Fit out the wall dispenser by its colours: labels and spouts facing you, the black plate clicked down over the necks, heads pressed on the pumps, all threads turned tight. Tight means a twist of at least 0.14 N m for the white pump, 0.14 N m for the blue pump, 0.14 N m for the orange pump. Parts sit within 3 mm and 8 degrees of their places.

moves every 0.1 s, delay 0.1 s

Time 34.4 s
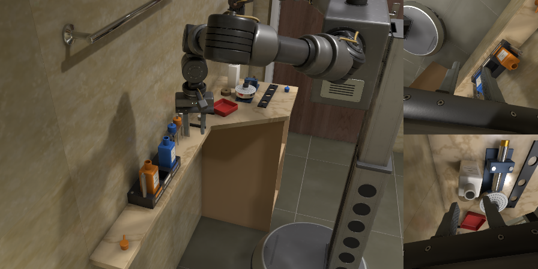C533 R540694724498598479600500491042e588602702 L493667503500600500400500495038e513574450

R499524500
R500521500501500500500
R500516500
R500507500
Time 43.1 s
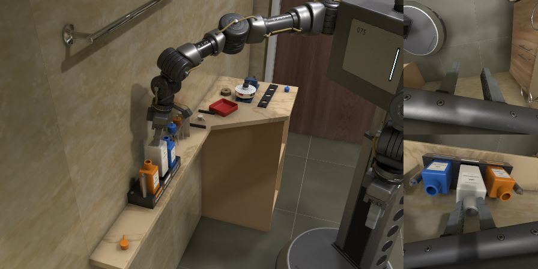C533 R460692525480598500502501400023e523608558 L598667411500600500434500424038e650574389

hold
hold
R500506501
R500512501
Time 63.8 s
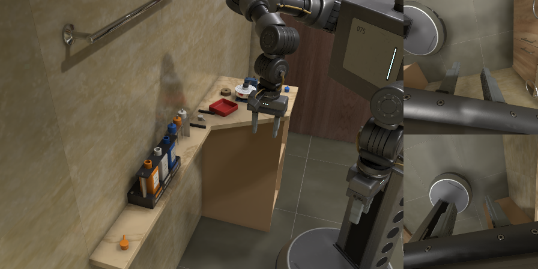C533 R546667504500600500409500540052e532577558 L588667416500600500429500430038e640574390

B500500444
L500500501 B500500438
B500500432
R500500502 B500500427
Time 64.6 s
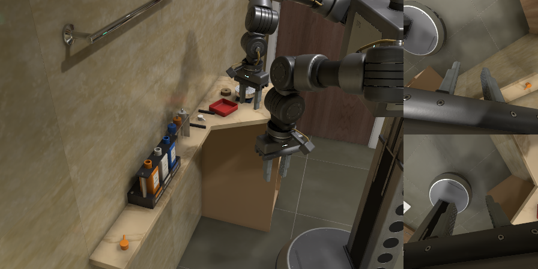C533 R540668551500600500432500573052e547577604 L544667453500600500407500463038e584574407

B500500416
B501500418
B501500420
B500500423
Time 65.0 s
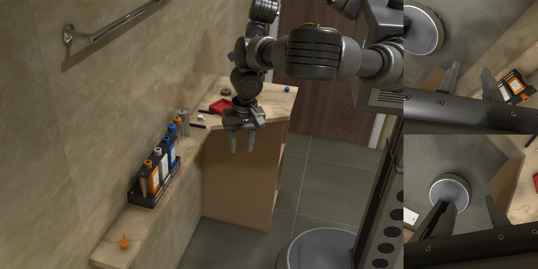C533 R545668579500600500452500588052e565577629 L525667484500600500401500487038e552574430

B500500427
L501499499 B500500432
B500500438
B500500444
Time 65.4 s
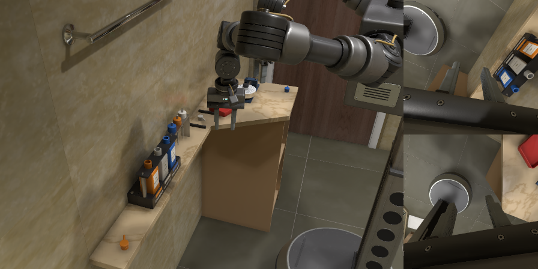C533 R556668602500600500471500596052e586577647 L516667513500600500400500508038e530574455

R500499499 B500500452
L500500499 B500500461
L500500498 B500500469
R500500499 B500500478
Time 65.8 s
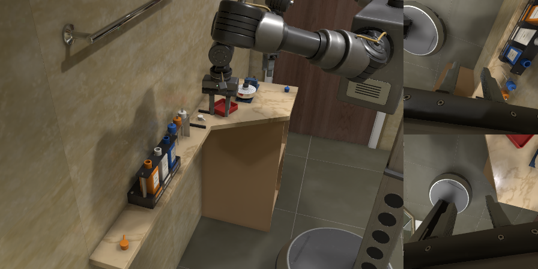C533 R565667615500600500485500599052e603577656 L513667532500600500402500522038e519574474

L500500498 B500500486
R499500498 L500500498
hold
hold
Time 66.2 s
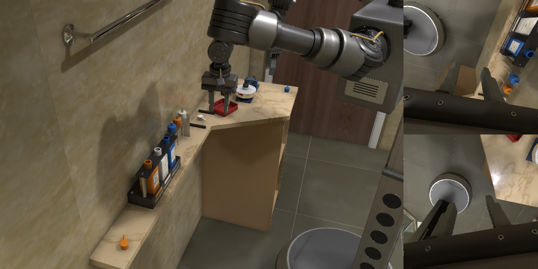C533 R567667618500600500488500599052e608577658 L513667536500600500403500525038e516574480

hold
hold
R501500501
hold
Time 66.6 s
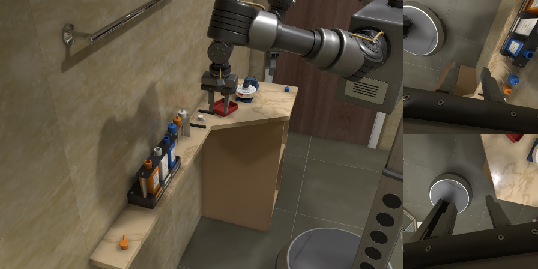C533 R567667617500600500488500599052e607577658 L513667536500600500403500525038e516574480

hold
hold
R500501500 L500501500
R500506500e500506500 L500506500e500506500
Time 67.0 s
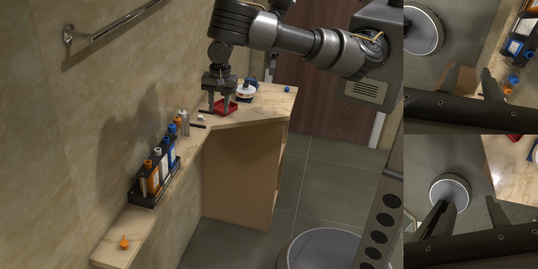C533 R567667617500600500488500599052e607577658 L513667536500600500403500525038e516574480

R500514500e500514500 L500514500e500514500
R500522500e500522500 L500522500e500522500
R500527500e499526500 L500527500e499526500
R500528500e499526500 L500528500e499526501
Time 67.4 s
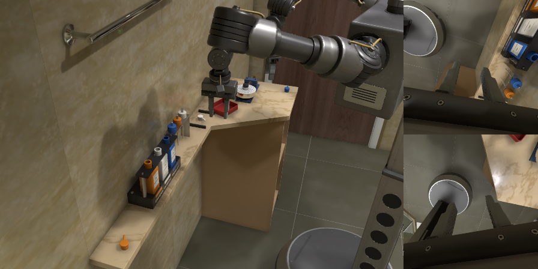C533 R567674618500600500488500599052e607582658 L513674536500600500403500525038e516579480

R500524500e500524500 L500524500e500524500
R500523500e500523500 L501523500e500523500
R501520500e501521500 L501520501e500522500
R501515500e502517500 L501515500e501518499
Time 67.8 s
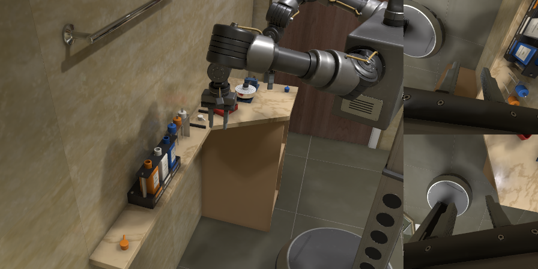C533 R567684618500600500488500599052e607592658 L513684536500600500403500525038e516589480

R500506500 L500507500
R500501500
hold
hold
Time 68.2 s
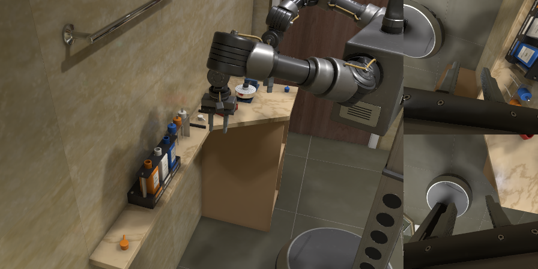C533 R567687618500600500488500599052e607596658 L513687536500600500403500525038e516594480

L500500500
L500500500500500500510
L495501507501495500500
L487503517502487500500
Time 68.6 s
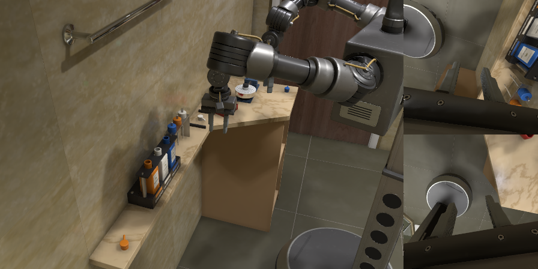C533 R567687618500600500488500599052e607597658 L513687536500600500403500525038e516594480

L477505530503477500500
L469507541504470500500
L465508547505465500500e493509536
L463509547506464501500e495509538
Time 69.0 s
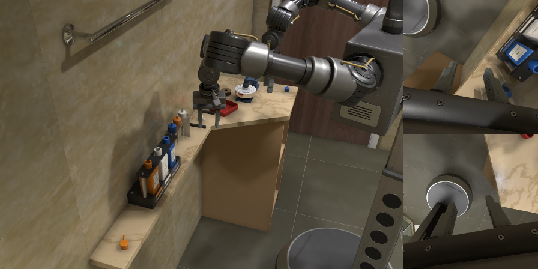C533 R567687617500600500488500599052e607597658 L503689549499600504400500491048e514596488

L463508547506463502500
L462508547506463503500
L462508548505463504500
L462508547505463504500
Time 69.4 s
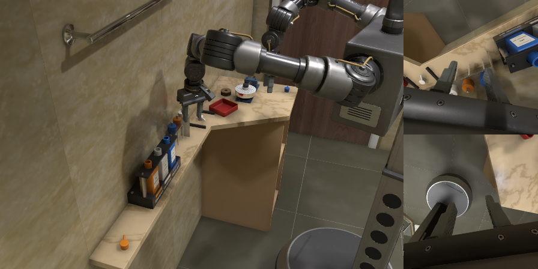C533 R567687617500600500488500599052e607597658 L488693568493599510418500443048e512601505

L466507542504467504500
L472506533503473504500
L482503522502483503500
L492501509501492502500
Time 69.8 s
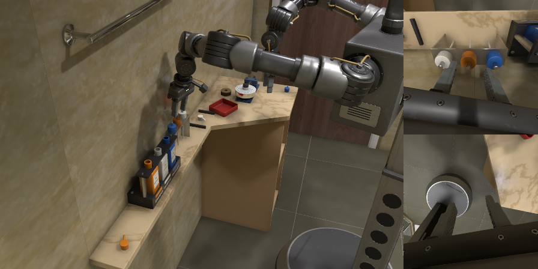C533 R567687618500600500488500599052e607597658 L475696583485598509449500414048e513608523

L498499502
hold
hold
L500515500e500505504
